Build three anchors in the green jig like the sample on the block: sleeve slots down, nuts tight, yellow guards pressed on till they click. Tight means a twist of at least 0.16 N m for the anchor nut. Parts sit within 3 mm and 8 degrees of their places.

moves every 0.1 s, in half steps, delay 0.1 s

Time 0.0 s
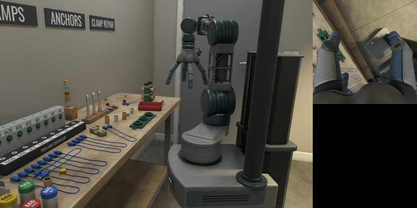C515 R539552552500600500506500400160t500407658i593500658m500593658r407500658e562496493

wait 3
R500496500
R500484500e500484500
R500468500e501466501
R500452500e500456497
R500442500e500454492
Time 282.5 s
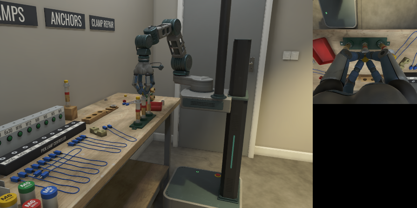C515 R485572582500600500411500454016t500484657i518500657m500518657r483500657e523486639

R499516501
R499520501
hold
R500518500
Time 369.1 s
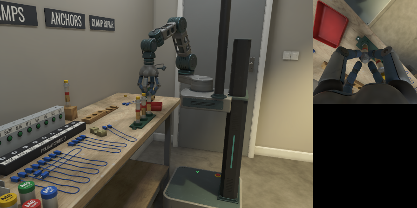C515 R491577603500600500486500401032t500474657i525500657m500525657r474500657e532481654

R500500500500388500500
R500500500500388500500e503504500
R500500500500388500500
R501498501500390503500
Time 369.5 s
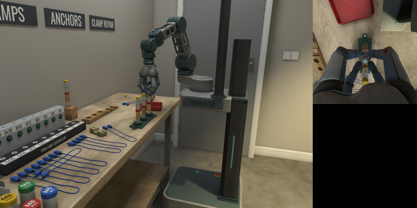C515 R491577603501600500562500422032t500474657i525500657m500525657r474500657e532482654

R499500499499390501500
R500500500500388500500
R500500500501388501500
R500500500501396501500
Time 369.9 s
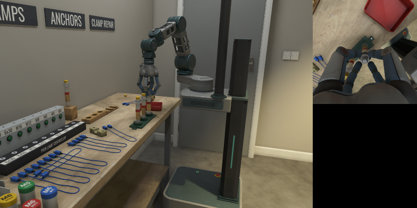C515 R491577603500600500600500490032t500474657i525500657m500525657r474500657e531480654

R500500500500434500500
R500500500500474500500
hold
Rt500505500i496500500m500496500r505500500
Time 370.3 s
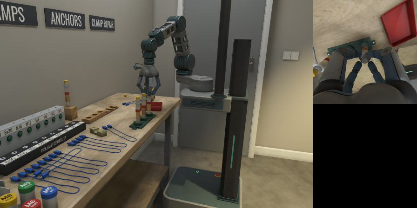C515 R491577602500600500598500520032t500474657i525500657m500525657r474500657e531480653

hold
Rt500505500m500496500r505500500
Rt500505500i496500500m500496500r505500500
Rt500505500i496500500m500496500r501500500
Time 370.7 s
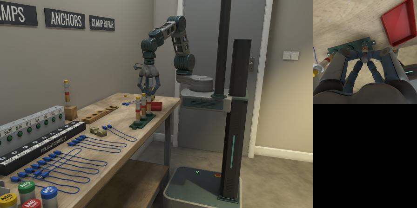C515 R491577602500600500598500520023t500480658i522500657m500522657r479500658e531480653

Rt500501500i501500500m500499500r502500499
Rt500508495i489500494m500488494r514500493
Rt500515491i478500488m500477487r525500486
Ri478500488m500477487
hold
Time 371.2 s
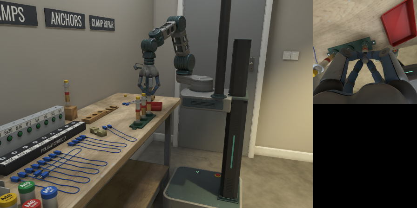C515 R491577602500600500598500520019t500482657i520500656m500520657r480500657e531480653

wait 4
R501496501
hold
hold
hold
R500498500500542500500
R500498500500586500500
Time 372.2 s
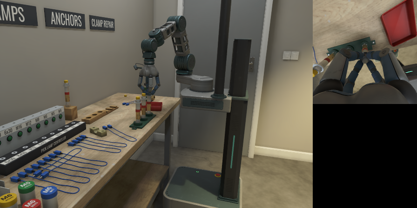C515 R491577603500600500600500510019t500482657i520500656m500520657r481500657e531480654

R500498500500606500500i478500488m500477487r524500487e504506501
R500498500500606500500t500517491i475500486m500474484r527500484
R501496501500606500500t500519490i472500484m500471482r530500482
R500496500500606500500t500519489i471500482m500470481r531500481
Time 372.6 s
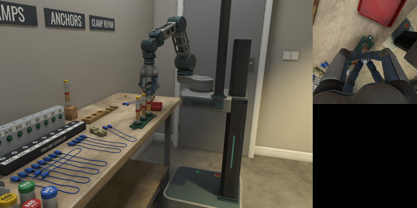C515 R491577603500600500578500438019t500482657i519500656m500520657r481500657e532481654

R500498500500604500500
R500498500500604500500
R500496500500606500500
R500496500500606500500e507508501
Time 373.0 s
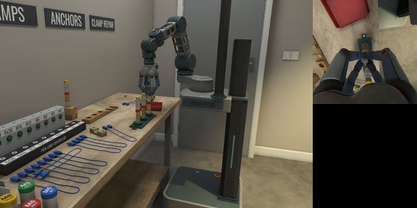C515 R491577603500600501514501401018t500482656i519500656m500520657r481500657e532481653

R500498500500606500500
R501498501499606501500
R500498500500606500500
R500498500499606499500
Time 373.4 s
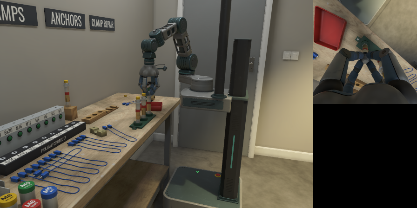C515 R491577602500600500442500419018t500482656i519500656m500520657r481500657e533482653

R499498501499606499500
R499498501500606500500
R500498500500606500500
R500496500500606500500e507508501
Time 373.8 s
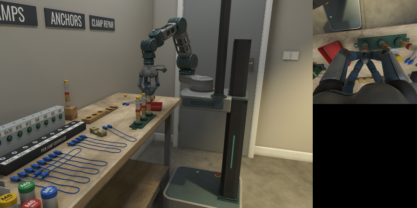C515 R491577602500600500402500482018t500482656i519500656m500520657r481500657e532483653

R500496500500606500500
R501498501499606501500
R500498500499606501500
R500496500500598500500t500517491i474500484m500473483r528500483
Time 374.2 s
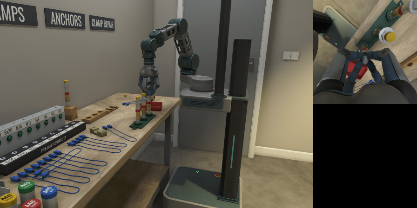C515 R491577602500600500416500555018t500482656i519500656m500520657r481500657e534484654

R500496500500564500500t500514493i478501488m500477487r524501487
Rt500515492i475501485m500474484r527501484
Rt500517491i472501483m500470482r530501481
R499498501500502500500t500518490i470501481m500469480r532501479
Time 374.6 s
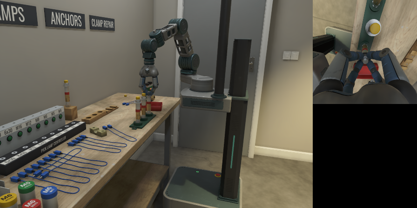C515 R491577602500600500434500575018t500483656i520500656m500520657r480500657e534484654

Rr532501479
Rt500509495i484500492m500483491r517500491
Rt500499500i501500500m500499500r499500500
Rt500498500i502500500m500502500r498500500
Rt500496500i504500500m500504500r496500500
Rt500492500i507500500m500507499r493500499
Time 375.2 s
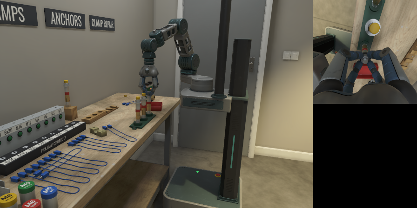C515 R491577602500600500435500576023t500480656i522500657m500523657r477500658e534484654

Rt500490500i508500500m500507500r493500499
Rt500493501i505500500m500504500r496500500
Rt500497501
hold
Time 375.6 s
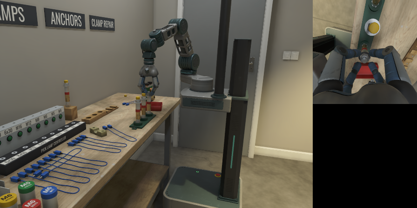C515 R491577603500600500435500576038t500471657i529500657m500528657r471500658e534484654

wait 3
R500484503
R497466506
R493448519500496500500
R487444534500490500500
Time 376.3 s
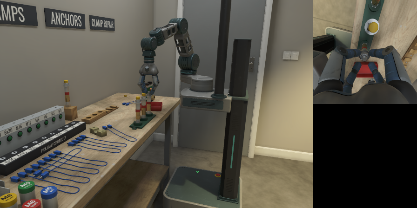C515 R490572603500600500435500576038t500471657i529500657m500528657r471500658e535482656

R476460560500482500500
R467486581500476500500
R463510594501472499500
R460522597501470499500
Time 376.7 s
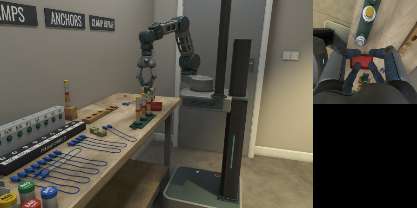C515 R485566617500600499425500566038t500471657i529500657m500528657r471500658e537480664

R459526599501470501500e502508530
R460526600501470501500
R461526599500470500500
R460526597500470500500
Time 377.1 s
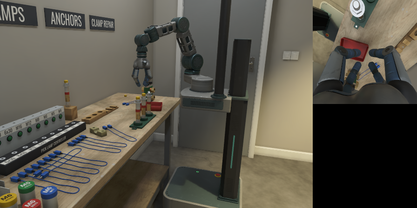C515 R477571638500600500412500548038t500471657i529500657m500528657r471500658e537481670

R459528599501470501500
R461526599501470501500
R461526599501470501500
R459526599500470500500
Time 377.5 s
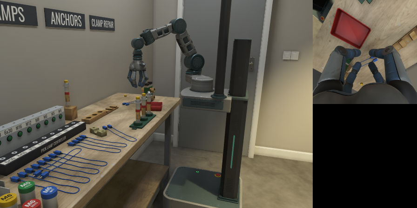C515 R469577659500600500404500528038t500471657i529500657m500528657r471500658e533483676

R459526599500470500500
R459526599501470501500
R461526599501470501500e467530535
R461526599501470501500e467536538
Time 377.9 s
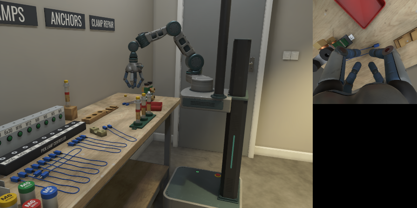C515 R461582680500600499400501506038t500471657i529500657m500528657r471500658e526488684

R461528599501470501500
R460528597501470501500
R458526596501470501500
R459526599501470501500
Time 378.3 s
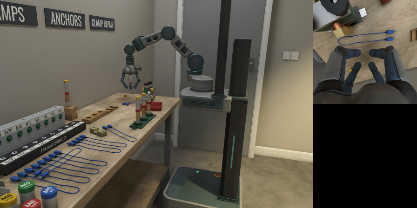C515 R453588701501600500401501484038t500471657i529500657m500528657r471500658e518496693

R460526597501470501500
R460526597501472501500
R461528590501472501500
R467532579501474501500
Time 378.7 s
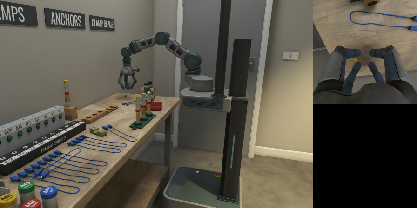C515 R445594721501600500407500464038t500471657i529500657m500528657r471500658e509506702

R477538553501482501500
R488540527501492501500
R493532507
R499520501
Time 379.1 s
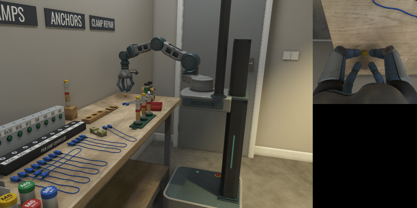C515 R441601731501600500411500454038t500471657i529500657m500528657r471500658e504513706

hold
R500504497
hold
hold
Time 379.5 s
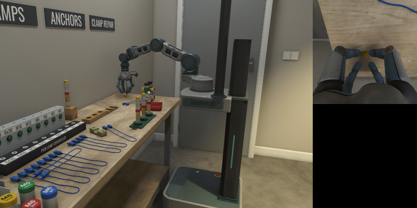C515 R441604731500600500411500454038t500471657i529500657m500528657r471500658e504513705

hold
R500510500e501510501
R500522500e500518503
R501528499
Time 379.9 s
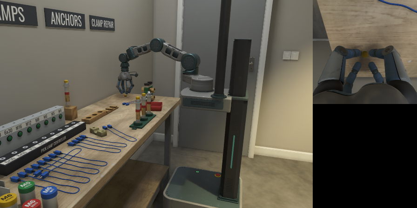C515 R441605731500600500411500454038t500471657i529500657m500528657r471500658e504515706

R500526497
R500516497
hold
hold
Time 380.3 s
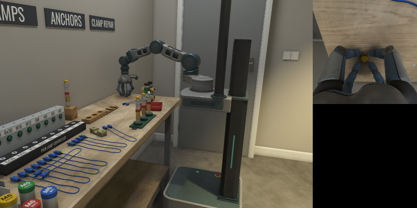C515 R441609731500600500411500454038t500471657i529500657m500528657r471500658e503517706

R500500500t500505500i496500500m500496500r505500500
hold
Rt500505500i496500501r505500500
Rt500505500i496500501m500496501r505500500
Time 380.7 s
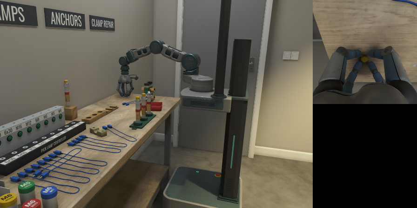C515 R441609731500600500411500454030t500476657i525500657m500525657r476500658e503517706

Rt500505500i496500500m500496500r505500500
Rt500505500i495500500m500495500r505500500
Rt500505500i495500500m500495500r505500500
Rt500505500i495500500m500495500r505500500
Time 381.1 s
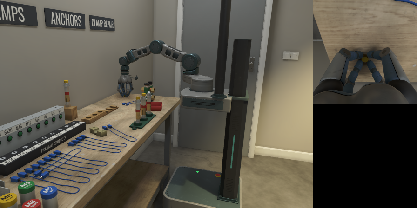C515 R441609731500600500411500454019t500482658i521500658m500520657r481500658e503517706

Rt500503500i495500500m500498500r505500500
Rt500502499i498500499m500498499r502500499
Rt500504497i494500496m500493496r507500496
Rt500507496i489500494m500488494r511500494
Rt500508496i487500494m500486493r513500493
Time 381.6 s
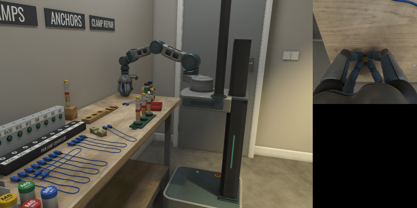C515 R441609731500600500411500454017t500483657i519500657m500519657r483500658e503517706

Rm500487494
Ri489500495
hold
hold
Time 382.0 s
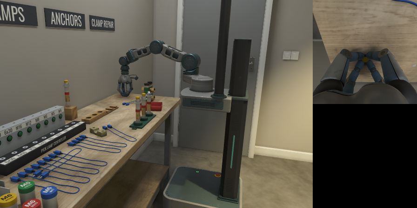C515 R441609731500600500411500454016t500484657i518500657m500519657r483500657e503517706

R501482499
R504464493
R512446473
R520440450
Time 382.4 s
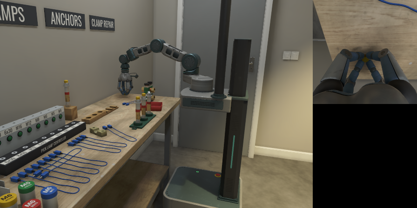C515 R442603729500600500411500454016t500484657i518500657m500519657r483500657e505512704

R531446424
R537460406
R541470399
R543472397
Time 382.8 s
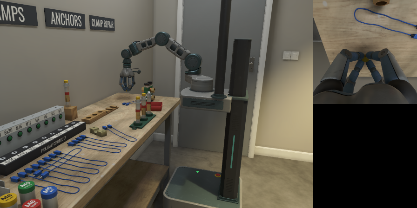C515 R449594710499600501411500454016t500484657i518500657m500519657r483500657e514500695

R543472397e544462457
R541472396e543470458
R541472396
R541472396
